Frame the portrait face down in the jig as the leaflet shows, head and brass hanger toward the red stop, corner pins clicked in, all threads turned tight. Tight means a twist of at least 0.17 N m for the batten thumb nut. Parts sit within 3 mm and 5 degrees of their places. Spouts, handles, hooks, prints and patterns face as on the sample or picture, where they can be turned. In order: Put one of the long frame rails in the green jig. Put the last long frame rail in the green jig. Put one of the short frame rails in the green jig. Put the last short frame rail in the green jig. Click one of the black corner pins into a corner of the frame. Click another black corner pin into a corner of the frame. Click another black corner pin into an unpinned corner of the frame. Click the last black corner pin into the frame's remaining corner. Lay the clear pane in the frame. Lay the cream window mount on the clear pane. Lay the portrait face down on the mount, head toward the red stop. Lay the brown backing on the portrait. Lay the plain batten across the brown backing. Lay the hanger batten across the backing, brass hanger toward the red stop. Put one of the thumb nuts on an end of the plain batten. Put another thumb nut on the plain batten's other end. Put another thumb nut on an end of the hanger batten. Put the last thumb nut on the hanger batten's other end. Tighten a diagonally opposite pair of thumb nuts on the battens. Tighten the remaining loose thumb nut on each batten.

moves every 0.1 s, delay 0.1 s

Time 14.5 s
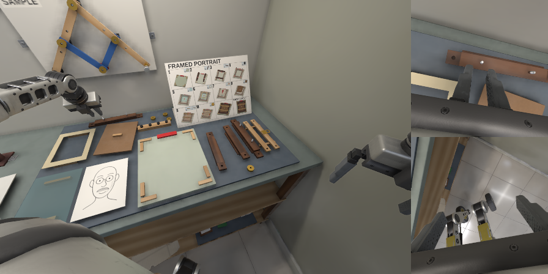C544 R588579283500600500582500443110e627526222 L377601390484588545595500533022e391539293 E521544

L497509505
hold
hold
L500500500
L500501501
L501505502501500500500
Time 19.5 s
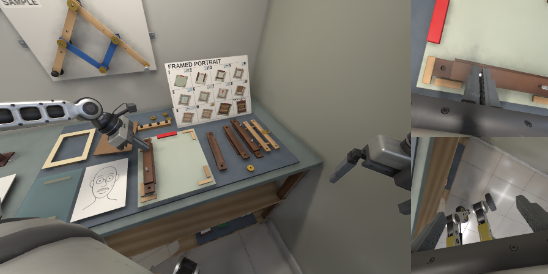C544 R588579283500600500582500443110e627527222 L447606341550586512530496405004e382531279 E521544

L500504500
L500503500500500500500
L499502502
L499502503500500500500
L500502501501500500500
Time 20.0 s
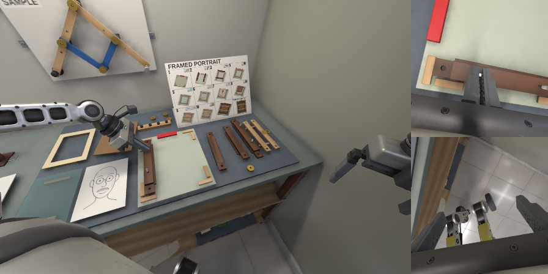C544 R588579283500600500582500443110e627527222 L447608341550586512530496405004e383532279 E521544

L500502500502500501500
L499502499502500501500
L499501498502500500500
L497501498501500500500
L497501499
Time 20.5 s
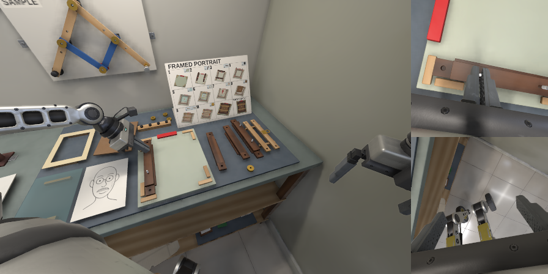C544 R588579283500600500582500443110e627527222 L446609341549586515530500404004e382532279 E521544

hold
hold
L500500500500500500518
hold
hold
hold
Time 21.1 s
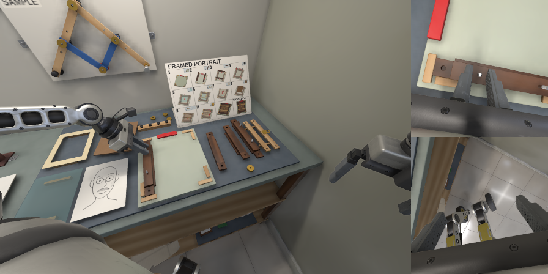C544 R588579283500600500582500443110e627527222 L446609341549586515530500404022e382532279 E521544

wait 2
L498493499
L498486499
L508481500500500501500
L522481502499500503500
L537488505498500504500
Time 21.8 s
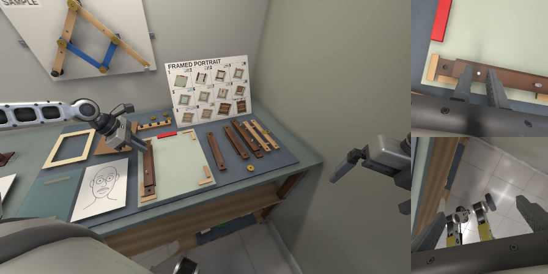C544 R588579283500600500582500443110e627527223 L446604341548586515530500404022e382530277 E521544

L548496507498500505500
L553500508499500505500
L554500507499500505500
L553500507498500506500
L553500507498500506500e540517540
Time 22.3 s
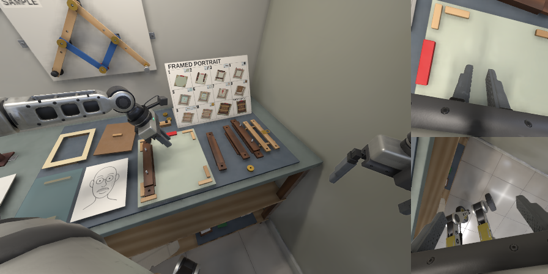C544 R588579283500600500582500443110e627527222 L471601344541591512529500404022e392541294 E521544

L553500508499499505500e544512538
L553500507499499505500
L553500507498500505500
L553500507498500505500
L553500507499500506500
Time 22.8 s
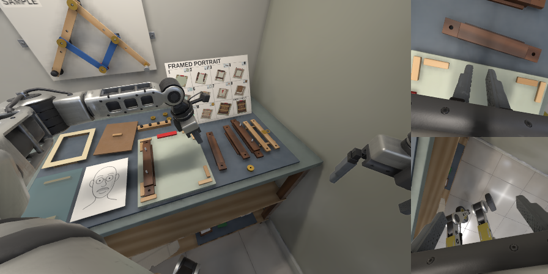C544 R588578283500600500582500443110e627526222 L499601348531595509530500405022e416548313 E521544

L553500507499500506500
L553500507498500505500
L553500506498500505500
L553500506499500505500
L553500507499500505500e567490496
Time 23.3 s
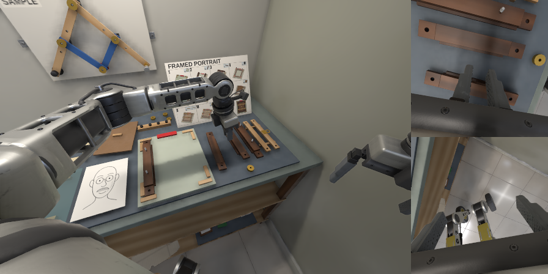C544 R588578283500600500582500443110e627526222 L527601352521598506530499405022e449549322 E521544

L549500507499500504500e566488491
L543500506499500504500
L527507504
L513512502
L502510502
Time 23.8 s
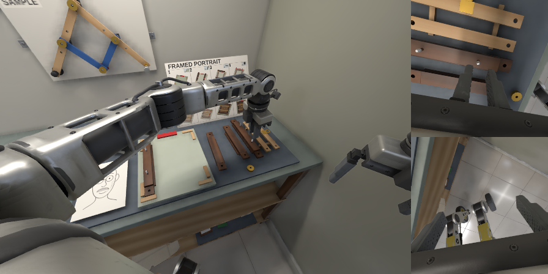C544 R588579283500600500582500443110e627527223 L550602354513599504530500405022e481545316 E521544

L500504501
hold
hold
L500505501
L499511501
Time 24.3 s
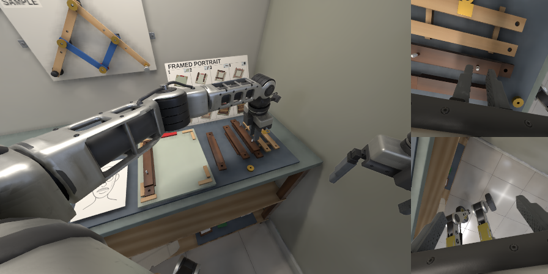C544 R588579283500600500582500443110e627527222 L551605355513599504530500405022e482546315 E521544

L499514501
L500514501
L501513501
L501511500
L500506500
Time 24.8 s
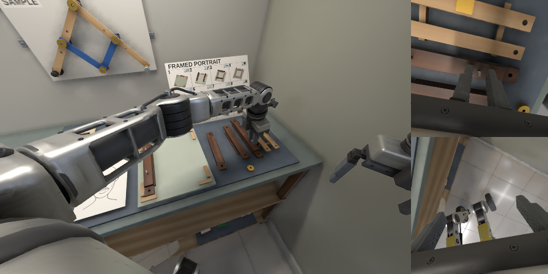C544 R588579283500600500582500443110e627527222 L551611355513599504530500405022e484549314 E521544

hold
hold
L500500500501500500478
hold
hold
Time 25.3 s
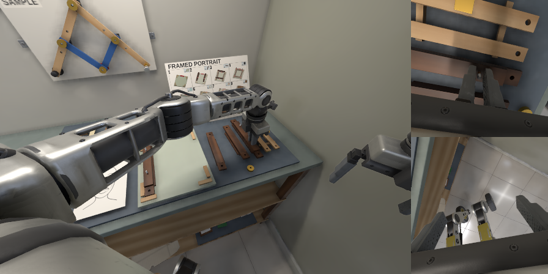C544 R588579283500600500582500443110e627527222 L551613355513599505530501405004e484549314 E521544

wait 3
L500493500
L498485500
L489479496499500500500
L476479490
L462484483e446498518
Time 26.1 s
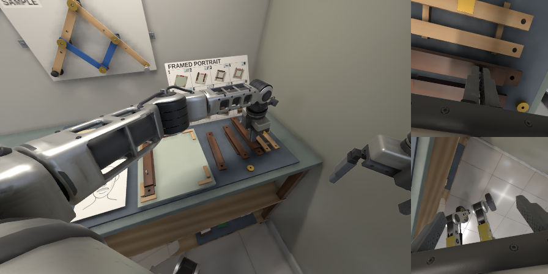C544 R588579283500600500582500443110e627527222 L549608354513599504530500405004e480548316 E521544

L453491478
L450495476
L449496476498500500500
L449496476
L449496476498500500500
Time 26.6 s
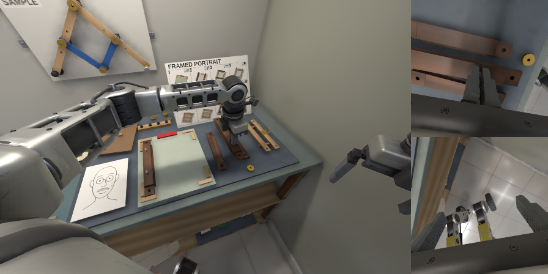C544 R588579283500600500582500443110e627527222 L526602344514599504530500405004e449548322 E521544

L449496476
L450496477498501500500e447494486
L454498478e453493484
L461502481e462495484
L477509489
